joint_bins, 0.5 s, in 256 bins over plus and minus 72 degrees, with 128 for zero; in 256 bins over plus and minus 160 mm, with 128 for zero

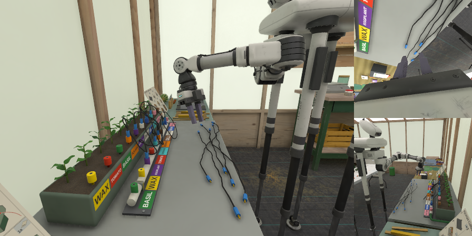R joints -83 104 93 106 -94 -102 23, 608 296 205, -25 25 -94, -70 -71 0, 30. Torso joints 684. Base. Camera 630 975 413, 9 -96 -28, -100 -8 -2

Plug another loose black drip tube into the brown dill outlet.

125 125 151 130 160 138 154 70 127 128 128 128
